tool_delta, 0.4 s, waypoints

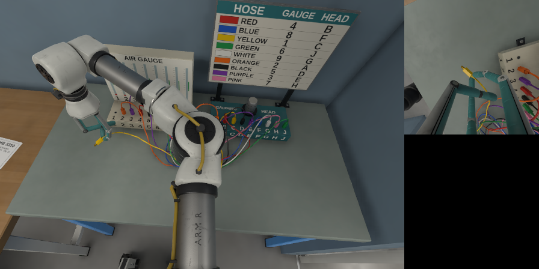R -307 611 364, -2 100 -4, 78 4 63, 35, tips 0 53 154, 8 5 200, -7 5 201. Base. Camera 692, 5 84 54, 100 -6 0

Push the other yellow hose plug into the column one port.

R528519469450501473485t500500500i489499497m511499496 B500500500
